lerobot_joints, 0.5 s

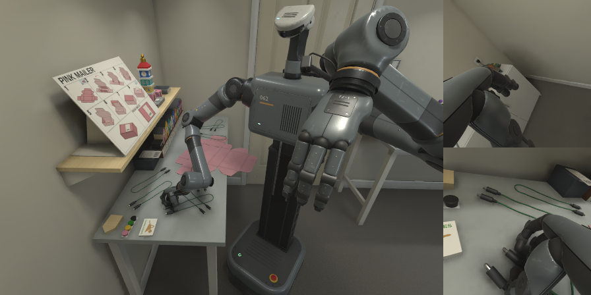R joints 18 54 -61 106 17 -97 163, 459 -324 -2, 26 -2 -97, -16 -99 -2, 13, tips 18 26 107, 26 67 109, 6 44 75, -13 40 67. L joints 62 72 -22 117 74 -101 50, 556 241 524, 0 0 -100, -100 0 0, 96, tips 17 13 122, 29 -106 123, 6 -107 125, -18 -107 121. Torso joints 735. Base. Camera 872 301 743, -68 -53 -51, -61 79 0
{"right_j1.pos": 18.1, "right_j2.pos": 53.8, "right_j3.pos": -61.3, "right_j4.pos": 106.0, "right_j5.pos": 16.9, "right_j6.pos": -96.9, "right_j7.pos": 163.5, "right_grip.pos": 14, "right_thumb_x.pos": 17.7, "right_thumb_y.pos": 26.0, "right_thumb_z.pos": 107.0, "right_index_x.pos": 25.8, "right_index_y.pos": 66.7, "right_index_z.pos": 108.7, "right_middle_x.pos": 5.6, "right_middle_y.pos": 44.3, "right_middle_z.pos": 75.3, "right_ring_x.pos": -13.1, "right_ring_y.pos": 40.4, "right_ring_z.pos": 66.8, "left_j1.pos": 62.3, "left_j2.pos": 72.0, "left_j3.pos": -22.1, "left_j4.pos": 116.9, "left_j5.pos": 74.3, "left_j6.pos": -100.5, "left_j7.pos": 49.9, "left_grip.pos": 100, "left_thumb_x.pos": 16.8, "left_thumb_y.pos": 12.6, "left_thumb_z.pos": 122.0, "left_index_x.pos": 29.1, "left_index_y.pos": -106.0, "left_index_z.pos": 123.5, "left_middle_x.pos": 5.6, "left_middle_y.pos": -106.9, "left_middle_z.pos": 124.6, "left_ring_x.pos": -18.0, "left_ring_y.pos": -107.0, "left_ring_z.pos": 121.0, "t1.pos": 735.3, "forward.pos": 0.0, "left.pos": 0.0, "turn_left.pos": 0.0}

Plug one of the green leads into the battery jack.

{"right_j1.pos": 18.3, "right_j2.pos": 53.4, "right_j3.pos": -61.5, "right_j4.pos": 105.5, "right_j5.pos": 16.8, "right_j6.pos": -97.1, "right_j7.pos": 163.4, "right_grip.pos": 6, "right_thumb_x.pos": 17.4, "right_thumb_y.pos": 30.2, "right_thumb_z.pos": 107.0, "right_index_x.pos": 25.7, "right_index_y.pos": 61.0, "right_index_z.pos": 108.7, "right_middle_x.pos": 5.6, "right_middle_y.pos": 44.3, "right_middle_z.pos": 75.1, "right_ring_x.pos": -13.3, "right_ring_y.pos": 40.3, "right_ring_z.pos": 67.3, "left_j1.pos": 62.6, "left_j2.pos": 71.8, "left_j3.pos": -22.3, "left_j4.pos": 116.8, "left_j5.pos": 74.3, "left_j6.pos": -100.6, "left_j7.pos": 49.9, "left_grip.pos": 100, "left_thumb_x.pos": 16.8, "left_thumb_y.pos": 12.6, "left_thumb_z.pos": 122.0, "left_index_x.pos": 29.1, "left_index_y.pos": -106.0, "left_index_z.pos": 123.5, "left_middle_x.pos": 5.6, "left_middle_y.pos": -106.9, "left_middle_z.pos": 124.6, "left_ring_x.pos": -18.0, "left_ring_y.pos": -107.0, "left_ring_z.pos": 121.0, "t1.pos": 734.9, "forward.pos": 0.1, "left.pos": 0.0, "turn_left.pos": 0.0}
